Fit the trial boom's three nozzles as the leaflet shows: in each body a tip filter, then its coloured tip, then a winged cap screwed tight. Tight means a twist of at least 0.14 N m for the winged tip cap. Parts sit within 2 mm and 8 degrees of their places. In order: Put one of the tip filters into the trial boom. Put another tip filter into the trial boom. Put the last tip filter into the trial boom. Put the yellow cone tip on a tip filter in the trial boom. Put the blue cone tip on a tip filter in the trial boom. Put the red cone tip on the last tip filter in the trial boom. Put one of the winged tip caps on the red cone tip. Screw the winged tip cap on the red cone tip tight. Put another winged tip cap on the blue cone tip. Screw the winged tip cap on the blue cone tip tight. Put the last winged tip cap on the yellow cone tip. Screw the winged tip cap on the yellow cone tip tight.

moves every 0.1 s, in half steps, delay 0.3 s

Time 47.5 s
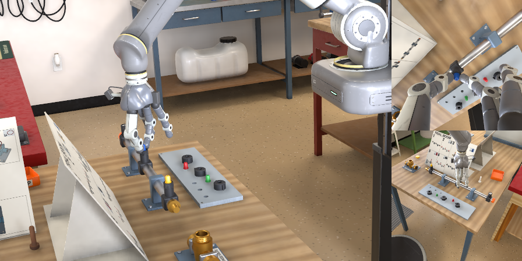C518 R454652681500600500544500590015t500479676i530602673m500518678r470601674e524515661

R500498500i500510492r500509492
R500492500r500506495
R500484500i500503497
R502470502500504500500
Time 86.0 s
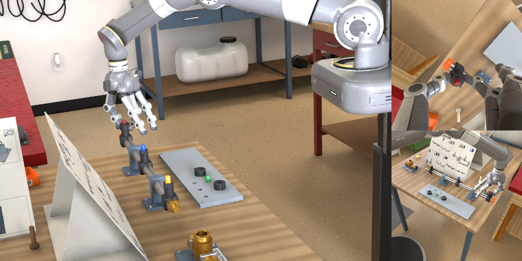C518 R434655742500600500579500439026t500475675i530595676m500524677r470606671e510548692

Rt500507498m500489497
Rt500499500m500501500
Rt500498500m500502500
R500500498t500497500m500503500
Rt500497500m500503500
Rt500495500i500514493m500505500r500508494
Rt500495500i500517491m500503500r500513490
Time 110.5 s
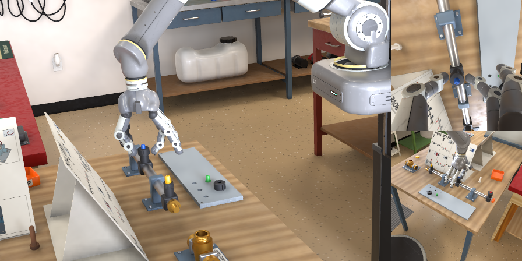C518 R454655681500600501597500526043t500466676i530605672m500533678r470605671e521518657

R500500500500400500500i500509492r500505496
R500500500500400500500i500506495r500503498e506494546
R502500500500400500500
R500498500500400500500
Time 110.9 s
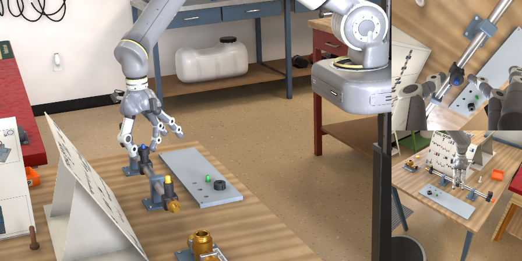C518 R454655681500600501550500587049t500463676i530620661m500535678r470622659e522517665

R500498500500400498500
R500500500500400498500
R500502500498400500500
R500500500498400500500
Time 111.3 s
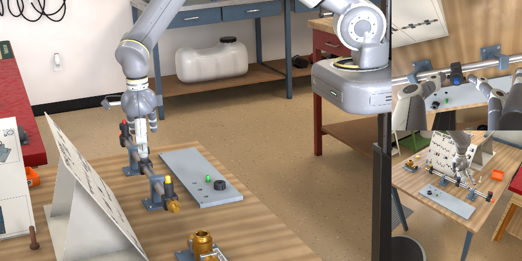C518 R454655681500600501474499597049t500463676i530625657m500535678r470625657e523516674

R500498500500400500500
R500500500500400500500e504506542
R500500500500400498500
R500500502500406498500
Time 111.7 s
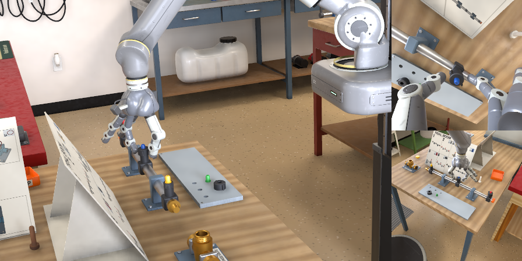C518 R454655681499600500413499550049t500463676i530625657m500535678r470625657e524517682

R500500500500414500500
R502500500500428500500
R502500500500446500500
R500500500500472500500
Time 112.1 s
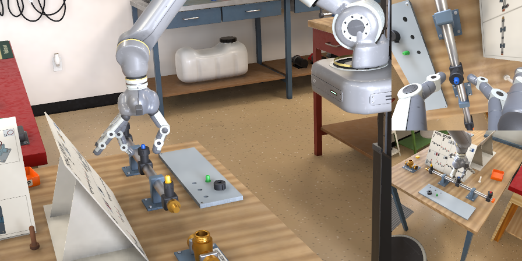C518 R454655681500600500403500478049t500463676i530625657m500535678r470625657e525518690

R500500500500492500500
R500500500
hold
Rt500505500m500495500
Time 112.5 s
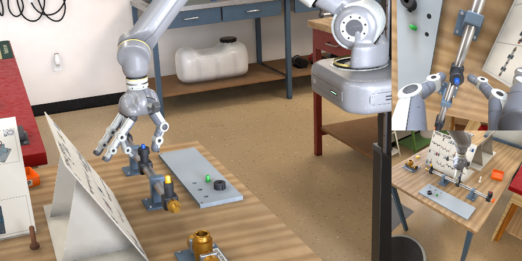C518 R454655681500600500416500446049t500463676i530625657m500535678r470625657e526519692

Rt500506500
Rm500495500
Rt500506500m500495500
Rt500506500m500495500
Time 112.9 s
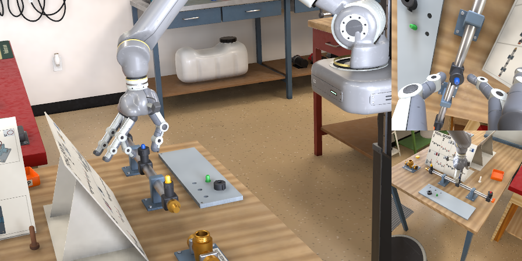C518 R454655681500600500416500447043t500466676i530625657m500532678r470625657e525519692

Rt500506500m500495500
Rt500506500m500495500
Rt500501500m500495500
Rt500505498m500493498
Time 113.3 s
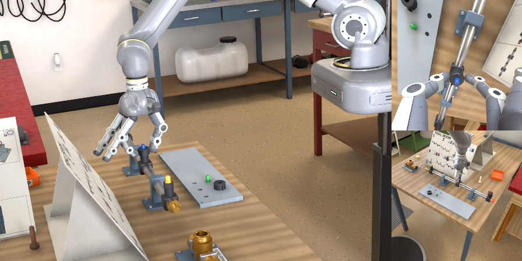C518 R454655681500600500415500447031t500472676i530625657m500527678r470625657e525519692

Rt500514495i500495504m500480492r500497503
Rt500522491i500493506m500469486r500493506
Rt500524490i500493506m500466484r500491508
R500498500500504500500i500492506r500492507
R500498500500522500500i500492506r500492506
R500498500500546500500i500492506r500492505
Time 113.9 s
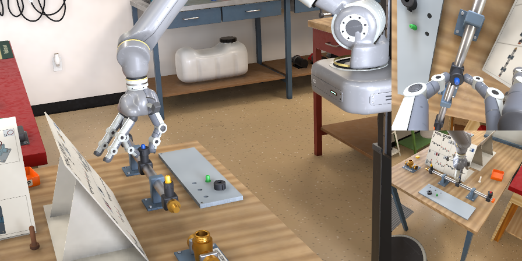C518 R454655681500600500415500447026t500474676i530620661m500524678r470621661e525519692

R500498500500574500500i500492505r500494504
R500498500500596500500i500492505r500493504e497494472
R500498500500604500500i500493504r500492505
R500498500500604500500i500492504
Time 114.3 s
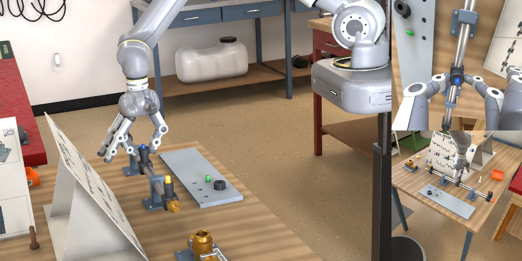C518 R454655681500600500405500470026t500475675i530611668m500524677r470610669e525518689

R500498500500604500500r500494503
R500498500500604500500i500494503
R500498500500604500500i500494503
R500498500500604500500r500497501
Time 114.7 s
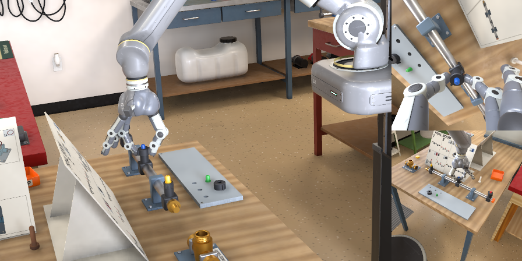C518 R454655681500600500412500547026t500475675i530602673m500524677r470602673e524517681

R500498500500604500500e496500466
R500498500500604500500r500496502
R500498500500604500500
R500498500500604500500
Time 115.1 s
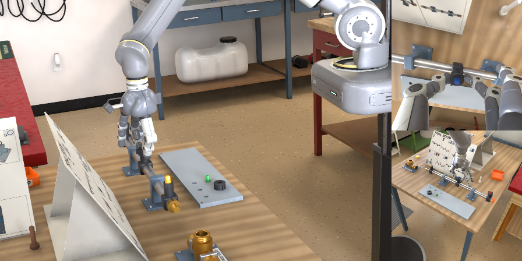C518 R454655681500600500473500596026t500475675i530596676m500524677r470598675e523516673

R500498500500604500500
R500498500500604500500e495506460
R500498502500604500500
R500498502500598500500
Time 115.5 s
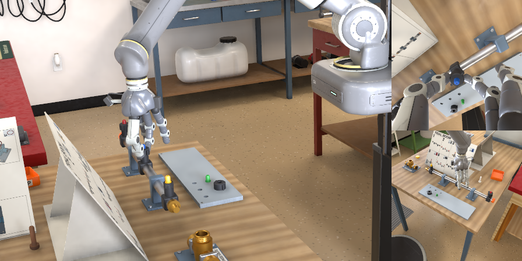C518 R454655681500600500552500586026t500475675i530595676m500524677r470595676e522517663

R500498500502578500500
R500498500502554500500
R500498500500528500500
hold
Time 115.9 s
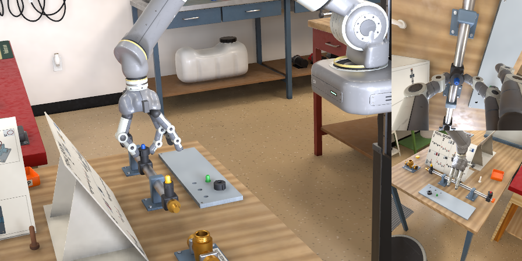C518 R454656681500600500597500526026t500475675i530595676m500524677r470595676e521519655

hold
hold
hold
hold
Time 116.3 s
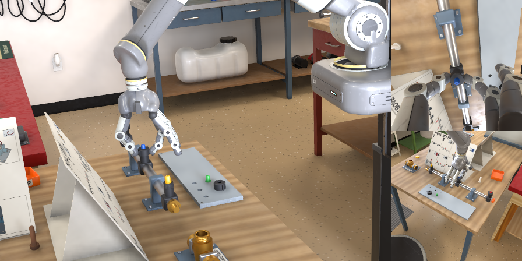C518 R454656681500600500600500508026t500475675i530595676m500524677r470595676e521520653

R502496500
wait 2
R500496500500510500500
R500496500500520500500
R502496500500522500500
R502496500500522502500e502498498
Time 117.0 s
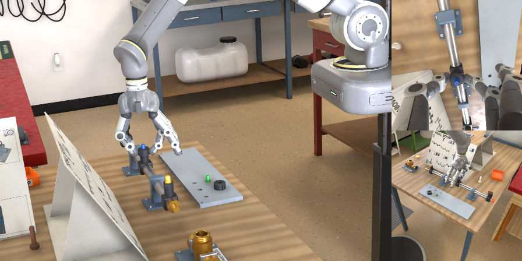C518 R454655681500600500600500508026t500475675i530595676m500524678r470595676e521520653

R500496502500522502500
R500496502500522500500
R500496500500524500500
R500496500500524500500
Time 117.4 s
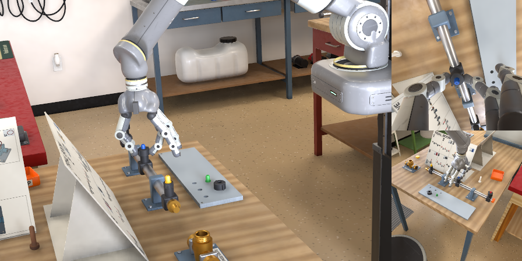C518 R454655681500600500600500492026t500474675i530595676m500524678r470595676e521520651

R502496502500522500500
R502496502500522500500
R502496500500522500500
R502498502500522500500
